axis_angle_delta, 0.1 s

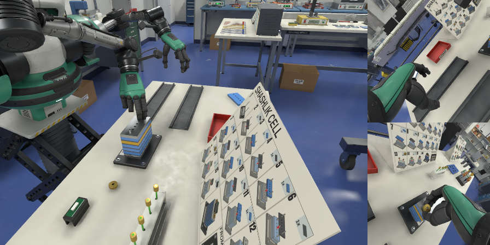R 416 23 120, 0 0 -100, 61 -80 0, 17, tips 16 31 124, 24 63 125, 7 63 125, -10 40 63, -21 39 57. L 413 323 183, 1 -1 -100, -98 20 -1, 77, tips 15 -1 124, 24 -93 126, 6 -93 125, -10 -40 66, -21 -39 60. Base. Camera 776 -516 496, -30 78 -54, 93 36 0

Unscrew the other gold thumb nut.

right position: 0.0 -0.1 0.1; rotation: 0.00 0.00 1.00 27.5; gripper: 0.2; thumb: 0.0 1.1 -0.3; index: -0.1 -0.6 -0.2; middle: 0.0 -0.6 -0.2; ring: 0.0 0.0 -0.2; little: 0.1 0.1 -0.3
left position: 0.0 -0.1 0.0; rotation: 0.95 0.28 0.12 0.1; gripper: 7.7; thumb: 0.0 0.0 0.0; middle: 0.0 0.0 0.0; ring: 0.0 0.0 0.0; little: 0.0 0.0 0.0
base: 0.0 0.0 0.0
